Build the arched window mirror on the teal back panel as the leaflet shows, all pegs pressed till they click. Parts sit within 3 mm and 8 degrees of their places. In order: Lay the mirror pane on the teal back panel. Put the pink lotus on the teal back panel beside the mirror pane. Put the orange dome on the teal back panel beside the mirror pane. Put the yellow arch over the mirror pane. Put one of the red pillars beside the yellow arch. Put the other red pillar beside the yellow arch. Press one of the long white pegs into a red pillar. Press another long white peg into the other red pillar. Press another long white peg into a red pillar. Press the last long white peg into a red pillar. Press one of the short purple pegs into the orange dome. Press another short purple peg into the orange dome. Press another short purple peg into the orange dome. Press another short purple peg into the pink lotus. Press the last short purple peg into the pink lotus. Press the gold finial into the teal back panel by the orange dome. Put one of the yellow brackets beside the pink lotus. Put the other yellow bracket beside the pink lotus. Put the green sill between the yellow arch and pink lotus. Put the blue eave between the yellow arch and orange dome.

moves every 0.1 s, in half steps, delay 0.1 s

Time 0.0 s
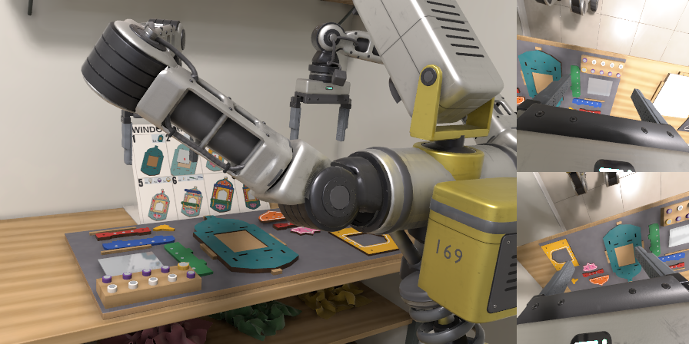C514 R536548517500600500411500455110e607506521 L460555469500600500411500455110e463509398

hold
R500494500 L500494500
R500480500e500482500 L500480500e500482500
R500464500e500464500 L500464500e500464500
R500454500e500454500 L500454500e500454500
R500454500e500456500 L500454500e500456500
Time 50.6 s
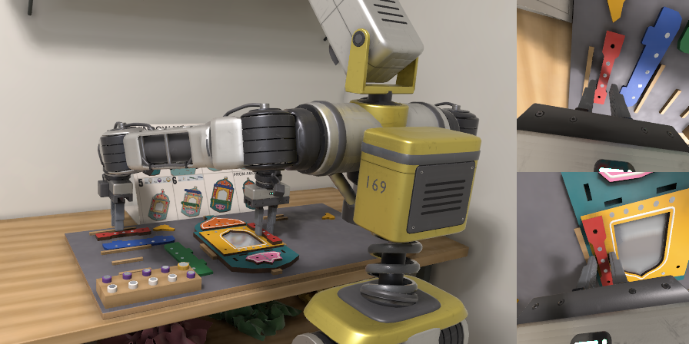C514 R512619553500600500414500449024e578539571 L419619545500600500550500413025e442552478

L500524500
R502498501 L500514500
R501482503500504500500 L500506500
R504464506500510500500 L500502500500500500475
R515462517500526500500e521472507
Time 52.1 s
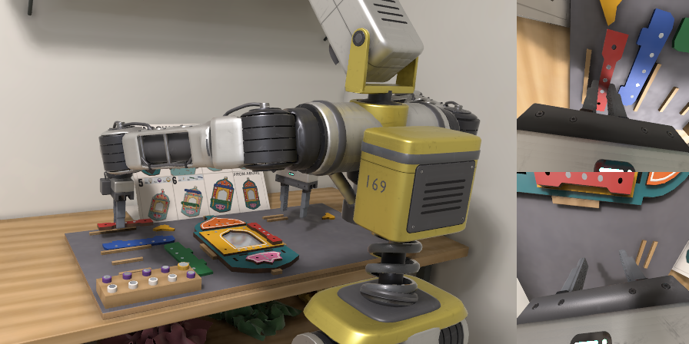C514 R535611578500600500436500577058e603532575 L422614545499600500542500409017e440550476

R545500549500582500500 L575486492500552500500
R544500551500584500500 L584500491498562499500
R547500549500584500500 L585502492499564497500
R547500549500582500500 L588500491499564497500
R545500549500582500500 L588500491501562498500
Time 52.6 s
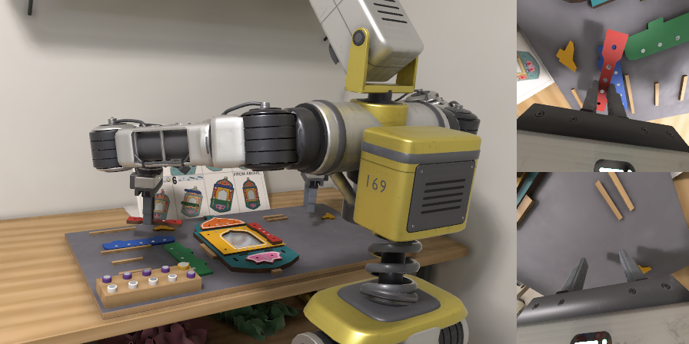C514 R547611592500600500508500600058e613532574 L444612543500600500488500401017e438550471

R544500551500582500500 L588500491500562500500e501496507
R545500549500582500500 L587502493498564499500
R545500549501582498500 L589500493499564497500
R542502545501578498500e512494496 L587500493501562498500
R532512537500560500500 L584500491501560498500
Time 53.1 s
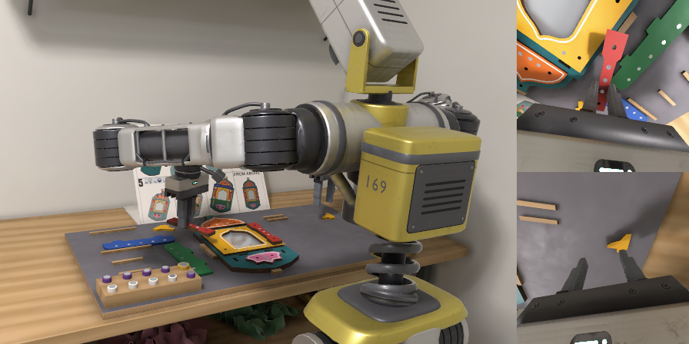C514 R557611603500600500570500572058e618533573 L465612541500600500440500420017e439550474

R524520527500542500500 L577504493500556500500
R513522512500522500500 L559516494500542500500
R505516504 L536526496498526499500
R500508500 L518524499499512497500
R500502500500500500500 L506518500500504500500
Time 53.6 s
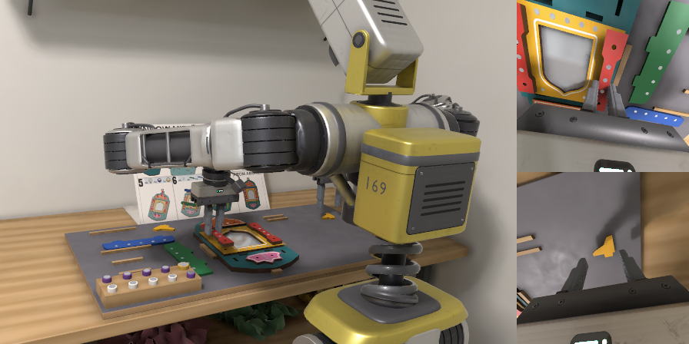C514 R562615608500600500586500551058e619534573 L481616540500600499414500450017e442553479

R498500499
hold
hold
R500500500 L498500499
hold
hold
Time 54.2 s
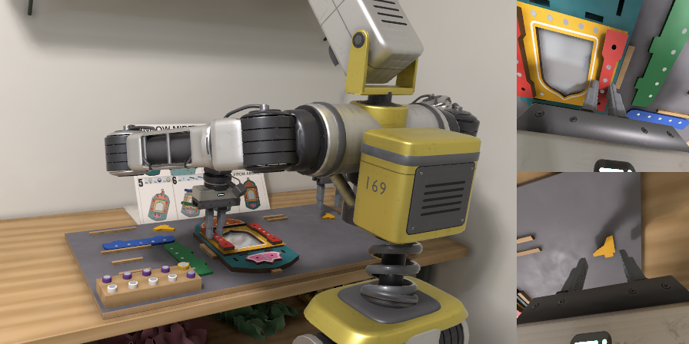C514 R562615608500600500586500551058e619534573 L481618540500600500413500450017e443554479

hold
L500504500503500499500
L499506502503500497500
L500508500
L500506500
hold
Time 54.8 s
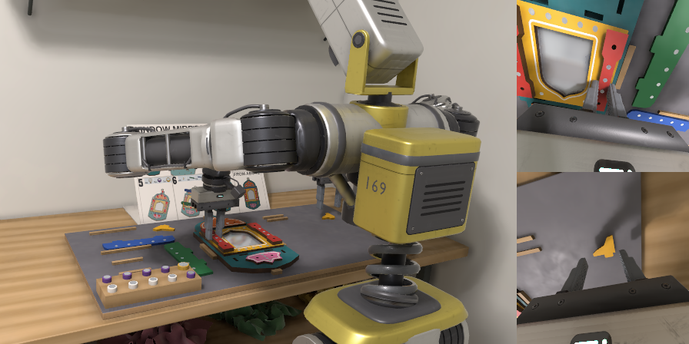C514 R562615608500600500586500551058e619534573 L481619540501600501413502450017e442554478

hold
L500504500500500500510
L500504500500500500507e500494500
hold
hold
L500490500
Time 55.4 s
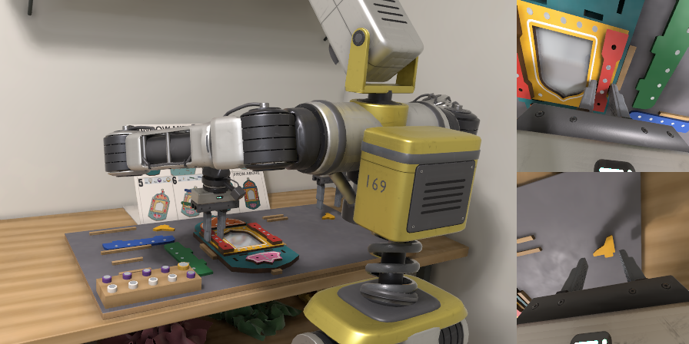C514 R562615608500600500586500551058e619534573 L481619540501600501413502450024e442554478

L500474500
L497460490
L492452471498500499500
L483458441496500498504
L476478410494500498500
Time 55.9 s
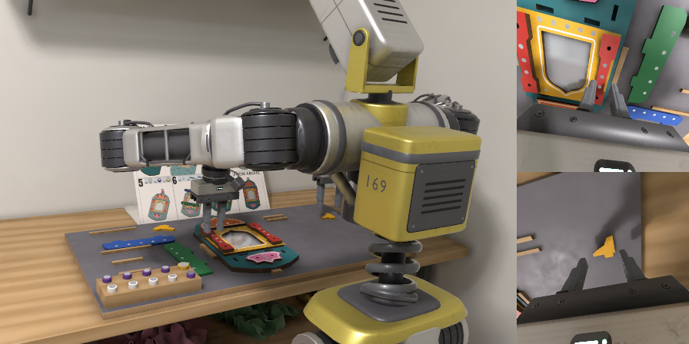C514 R562615608500600500586500551058e619534573 L480612537501600501413501450024e440550476

L470494388493500497500
L470500379491500496500
L468500377491500496500
L468500377491500496500
L468500379491500496500
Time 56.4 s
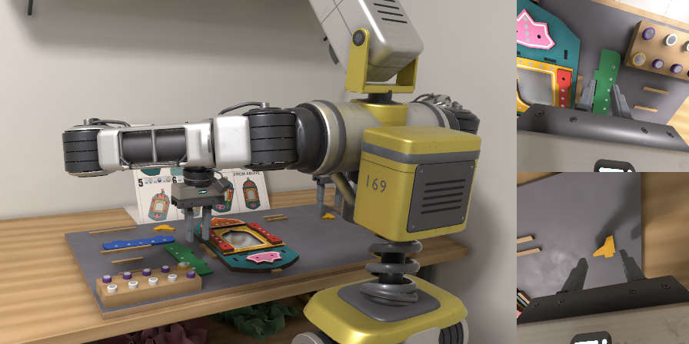C514 R562615608500600500586500551058e619534573 L473609508504600495413501450028e433547450

L470500384491500496500
L474504401493500497500
L482512428494500500500
L487516458496500500500
L495514481
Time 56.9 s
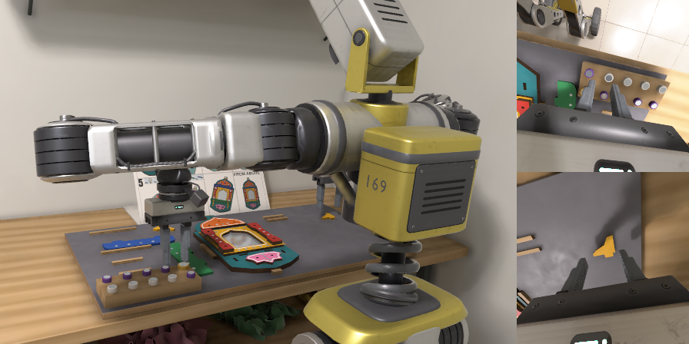C514 R562615608500600500586500551058e619534573 L466610480506599489414500450028e436541420

L498510495498500499500
hold
hold
L500500500
hold
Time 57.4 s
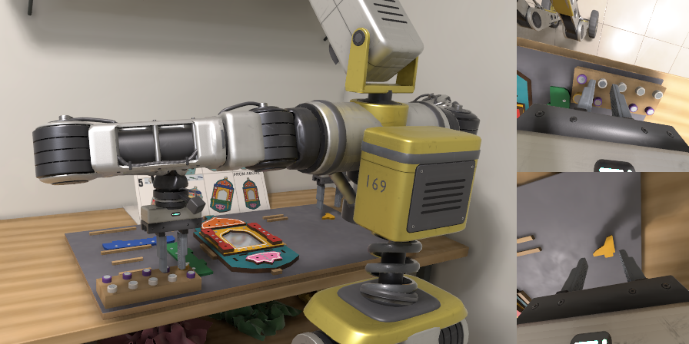C514 R562615608500600500586500551058e619534573 L465612478507599487413500450028e437541419

hold
L500512500
L501522498
L501524498
L499516497
L500508500
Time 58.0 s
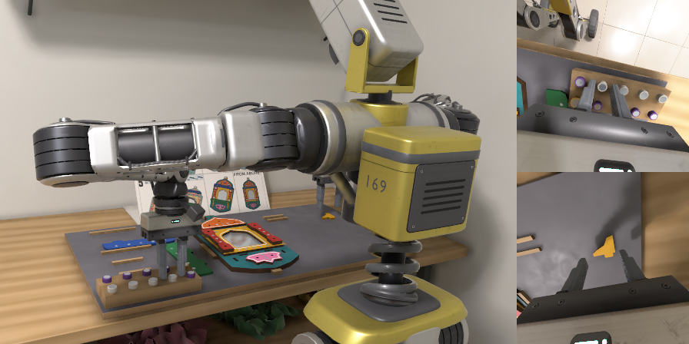C514 R562615608500600500586500551058e619534573 L465616478507599487413500450028e436542420

L500502500500500500472
hold
hold
hold
L500498500
L500482500
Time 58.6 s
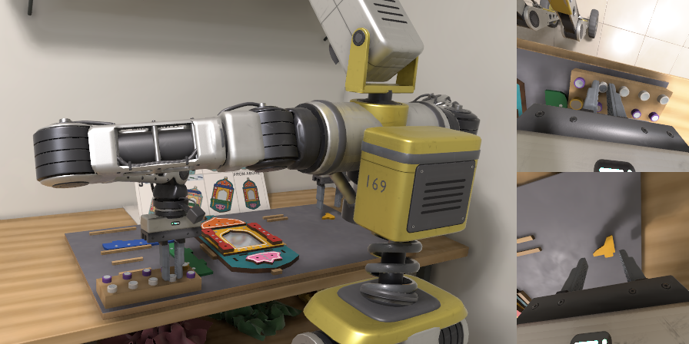C514 R562615608500600500586500551058e619534573 L465617478507599487413500450016e436542420

L499462502
L500444504
L503436514
L508450544
L514472577e476508585
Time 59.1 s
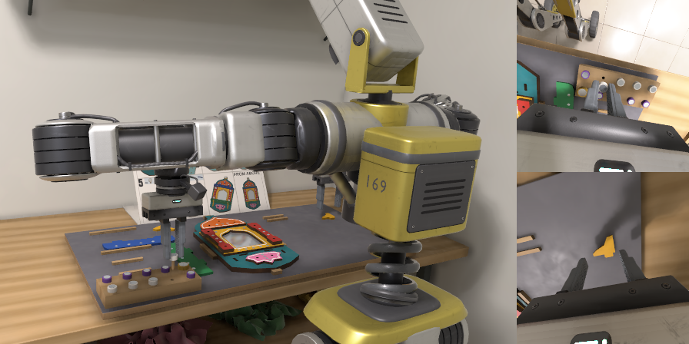C514 R562615608500600500586500551058e619534573 L466603482507599488413500450016e436541423

L519490607e478514623
L521498623e488516635
L525502629e501514639
L524502631
L523502633
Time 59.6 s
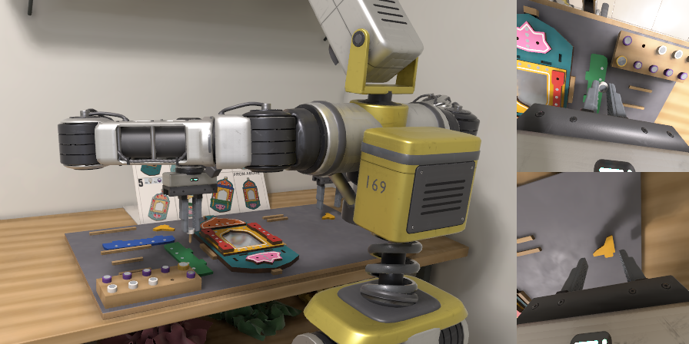C514 R562615608500600500586500551058e619534573 L471602514507599486413499450016e434544458

L521502632
L520502625
L519506612
L513522579
L507536546
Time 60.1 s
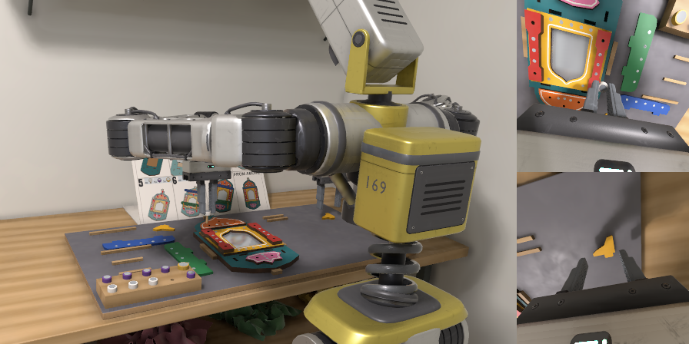C514 R562615608500600500586500551058e619534573 L476603543507599487413499450016e443546482

L501536520
L498522506
L498510499
L498504499
hold
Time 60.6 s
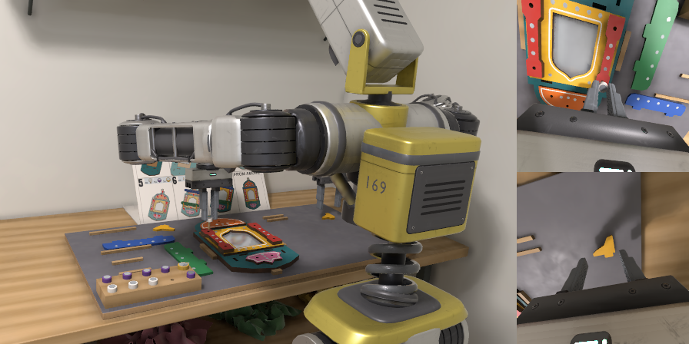C514 R562615608500600500586500551058e619534573 L477609547507599487413500450016e446549487

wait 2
L500506500
L499514502
L501520503
L502522501
L502524501
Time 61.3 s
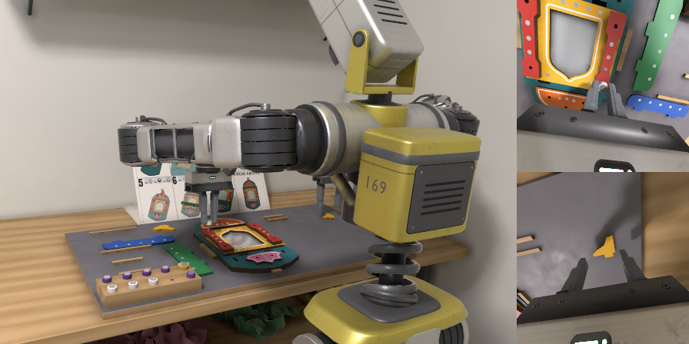C514 R562615608500600500586500551058e619534573 L477612547507599487413500450016e447550487

L500526500e502504501
L500526500
L501530498
L502534496
L500530496
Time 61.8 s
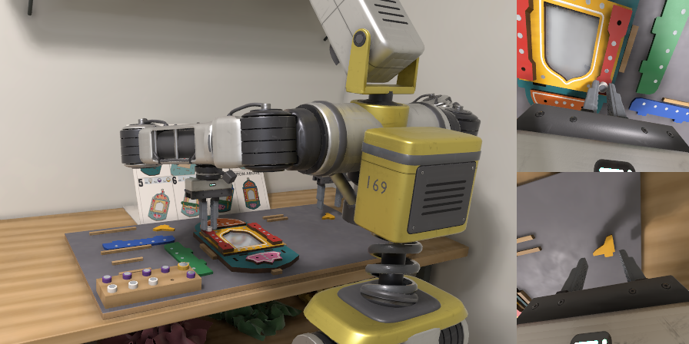C514 R562615608500600500586500551058e619534573 L477617547507599488414500450017e448552487

hold
L500528496498500499500
hold
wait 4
L499514497
L499504497498500499512
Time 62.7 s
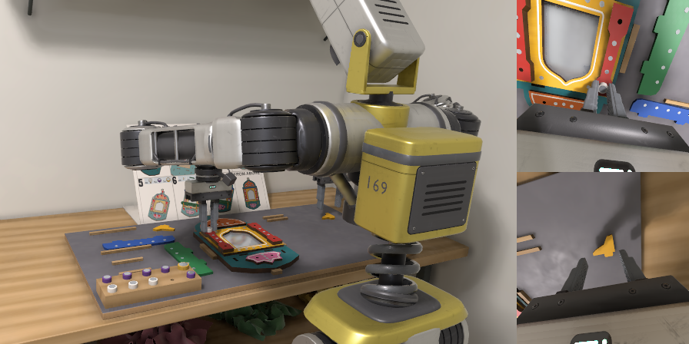C514 R562615608500600500586500551058e619534573 L477617547507599488413500450016e447552487

L499502497
hold
hold
L501498498
L501482498
L498464495
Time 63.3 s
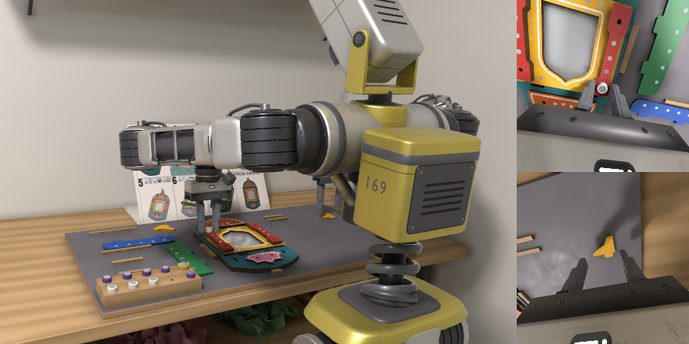C514 R562615608500600500586500551058e619534573 L477617547507599488413500450028e447552487

L492456477
L486462449
L477476415
L468490388
L464500373e454486381
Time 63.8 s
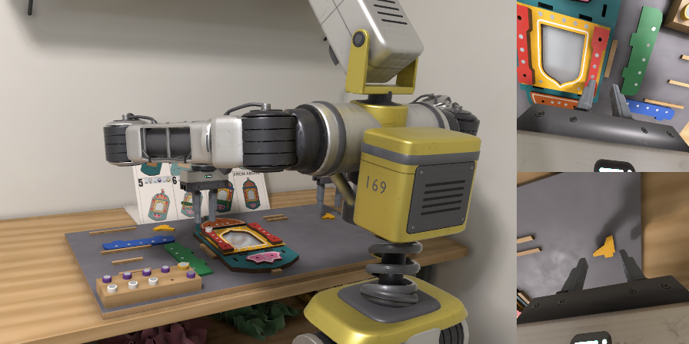C514 R562615608500600500586500551058e619534573 L474608537507599488413500450028e441548477

L463502370
L463500370
L463500368
L465500369
L464502371
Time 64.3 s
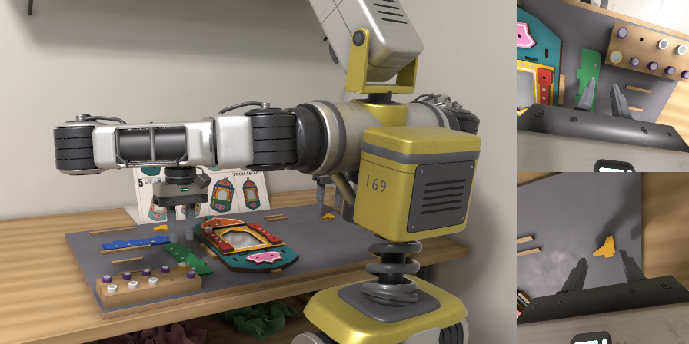C514 R562615608500600500586500551058e619534573 L463607499507599488414500450028e433543435

L466506382
L472512400
L484530435
L491544468
L496540490
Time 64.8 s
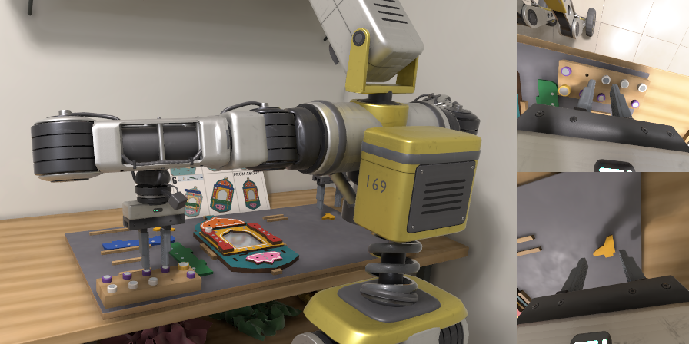C514 R562615608500600500586500551058e619534573 L457612474507599488413500450028e440538412

L497524497
L500510500
hold
hold
hold
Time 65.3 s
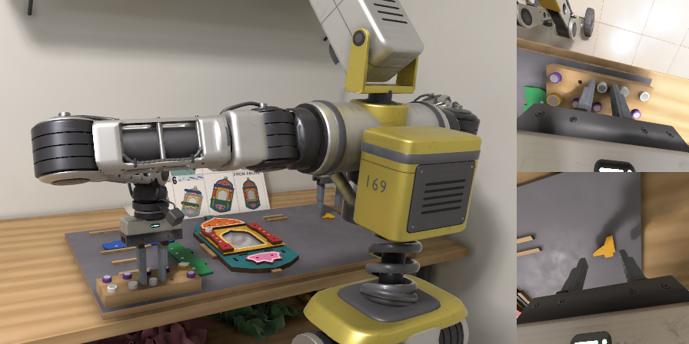C514 R562615608500600500586500551058e619534573 L457616473507599488413500450028e439539413

L500500500499500502472
hold
hold
hold
L500490500
L500472500
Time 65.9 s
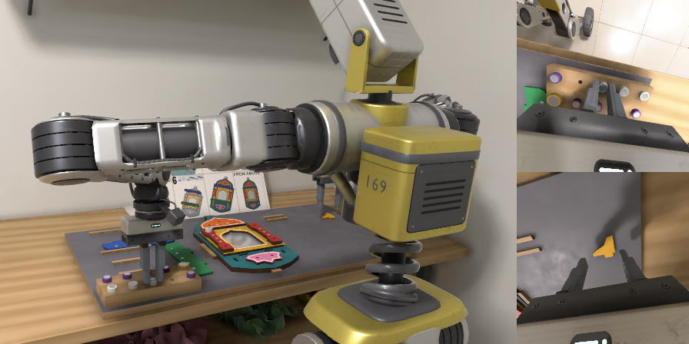C514 R562615608500600500586500551058e619534573 L457616473507599487413499450016e439539413

L501450503
L505436509
L516442530
L533464561
L550486590e461522610
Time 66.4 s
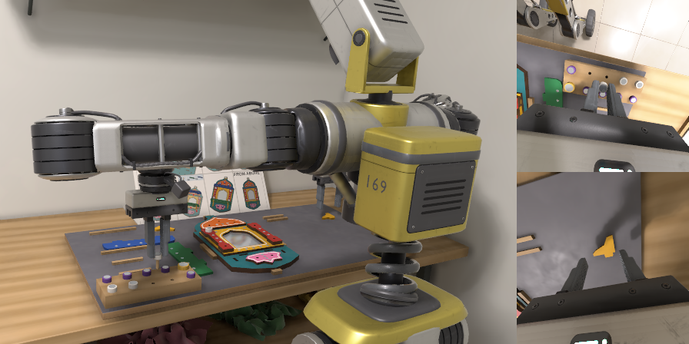C514 R562615608500600500586500551058e619534573 L460602480506599488413499450016e437539418

L559496609e467520642
L564500617e481520652
L567502621
L569502621503500499500
L569500621
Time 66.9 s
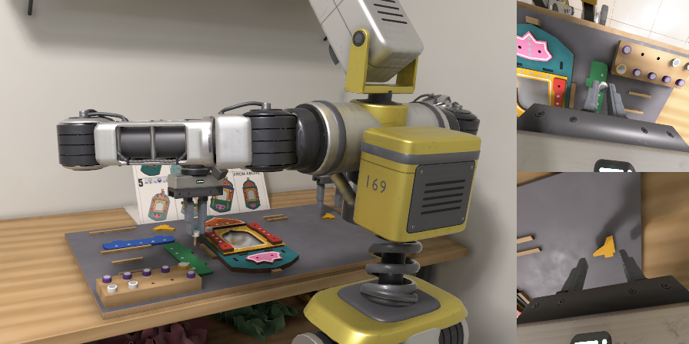C514 R562615608500600500586500551058e619534573 L475602507506599487413499450016e433544450

L567500621
L567502621
L566502622
L566502622e577498612
L564502619e586494602
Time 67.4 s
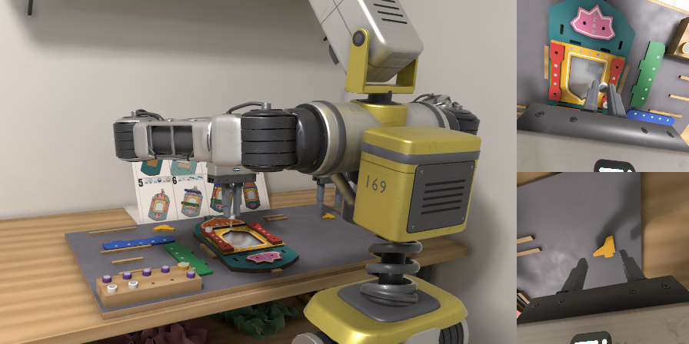C514 R562615608500600500586500551058e619534573 L495602543507599487414499450016e449547491

L561504614e590496587
L551514592
L532530563
L514538534
L504530512
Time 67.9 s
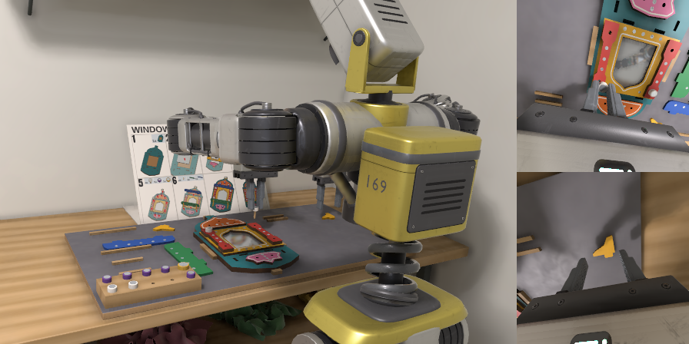C514 R562615608500600500586500551058e619534573 L506607564507599487413499450016e468548507

L499518502
hold
hold
hold
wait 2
L500510500
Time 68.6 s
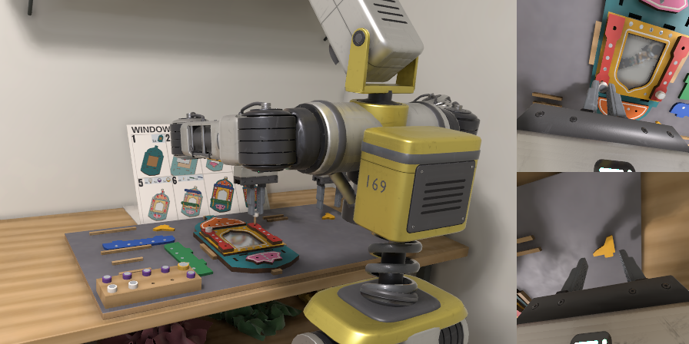C514 R562615608500600500586500551058e619534573 L506609564507599488413500450016e468550507

L500520500
L502526501
L502526501
L500530500
L500532500
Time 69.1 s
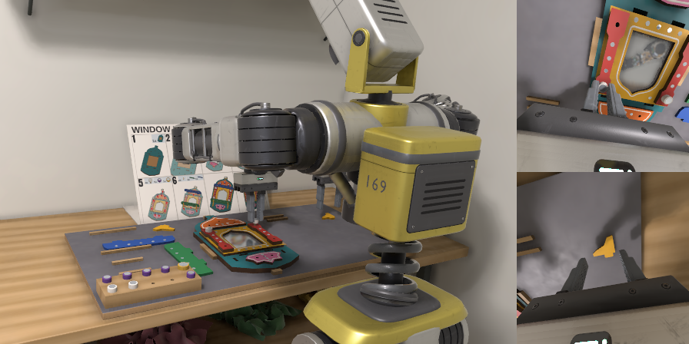C514 R562615608500600500586500551058e619534573 L506615564507599488413500450016e469552507

L501532498
L501530498
hold
hold
L499526497498500499500
hold
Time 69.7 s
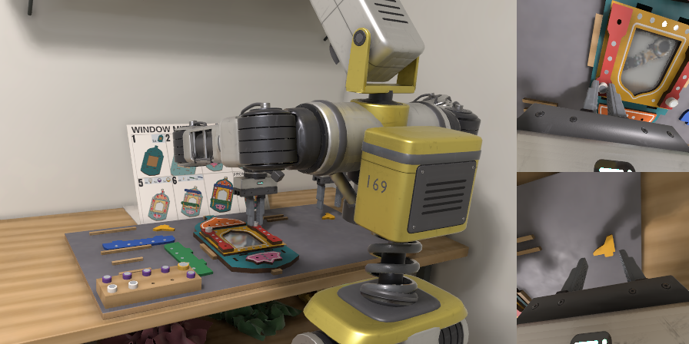C514 R562615608500600500586500551058e619534573 L506617564507599489413500450016e470554507

hold
L499514497
L498506499498500499512
L498504499
hold
L501504498
L501500498
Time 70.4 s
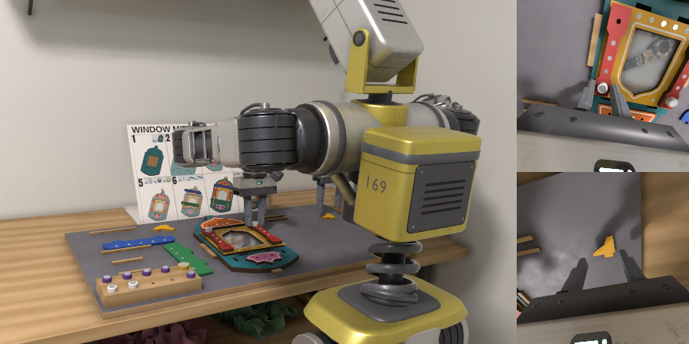C514 R562615608500600500586500551058e619534573 L506617564507599488413500450028e470554507

L501486498
L497468497e491478501
L488456482
L475458462502500501500
L457474431502500501500
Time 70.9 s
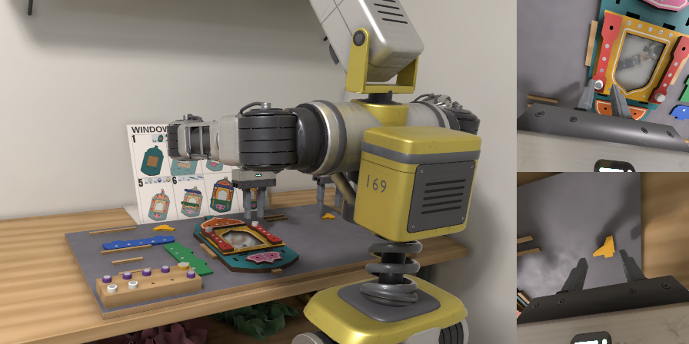C514 R562615608500600500586500551058e619534573 L504609560507599489413500450028e464550504

L443490407503500503500
L435500395503500503500
L432502392e416490399
L431500389502500501500
L431500389504500502500
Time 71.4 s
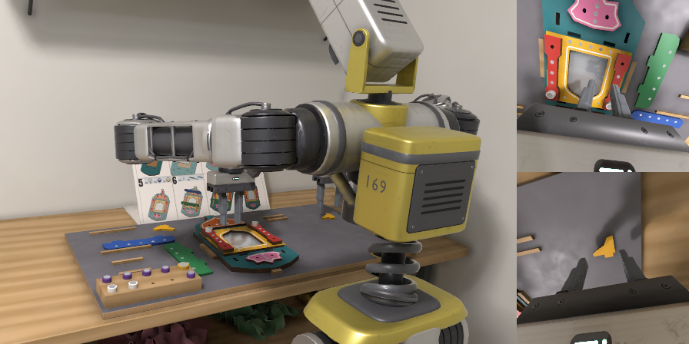C514 R562615608500600500586500551058e619534573 L489608536505600492413500450028e445549485

L432500388503500503500
L431500389501500503500
L431500389501500503500
L431502389503500503500
L433502390
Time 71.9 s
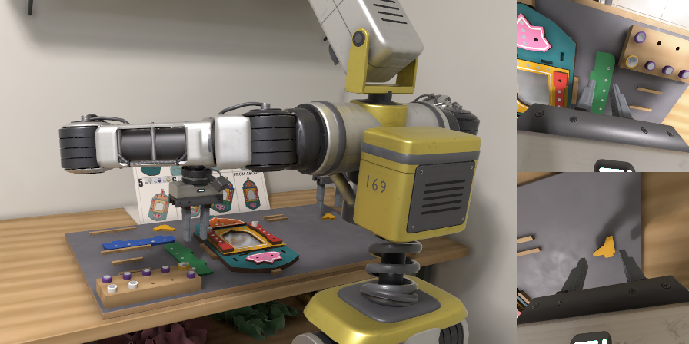C514 R562615608500600500586500551058e619534573 L469608503502600496414500450028e433545443

L433500390504500502500
L432500392504500502500
L434500393503500503500
L442506405
L451516424501500503500
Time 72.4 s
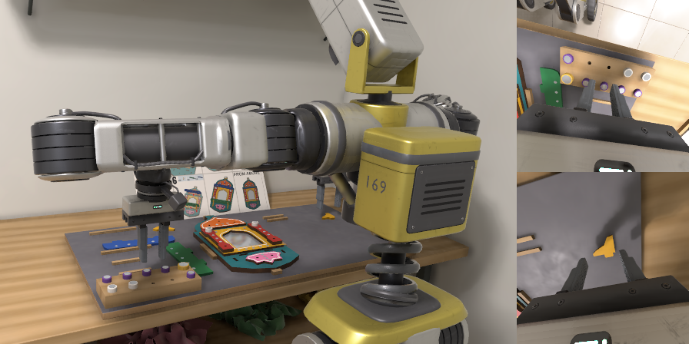C514 R562615608500600500586500551058e619534573 L452608475500600499413500450028e443536406

L470532453
L486544477
L494538493
L498522499
L500510500
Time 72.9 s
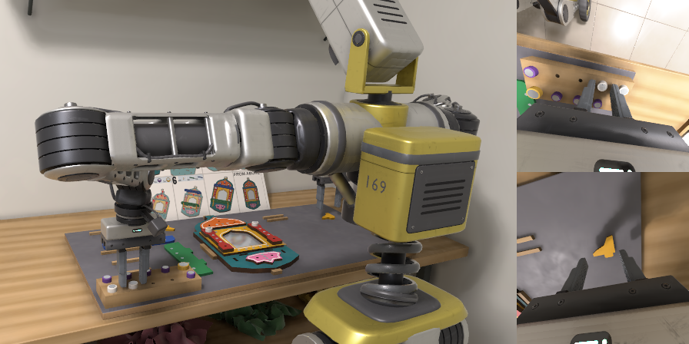C514 R562615608500600500586500551058e619534573 L448616468500600500413500450028e446534401

hold
hold
hold
L500500500500500500472
hold
hold
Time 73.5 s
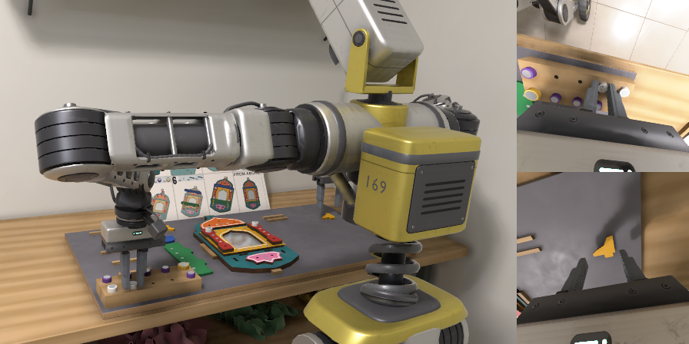C514 R562615608500600500586500551058e619534573 L448617468500600500413499450016e446534402

hold
L500490500
L500470500
L501450503e509502482
L503434508
L515440528
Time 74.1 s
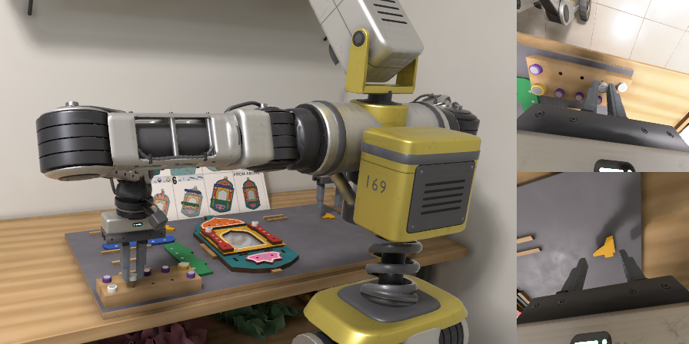C514 R562615608500600500586500551058e619534573 L448609469499600500413499450016e448534399

L529464555
L545484585
L558496606
L568500614
L574502615
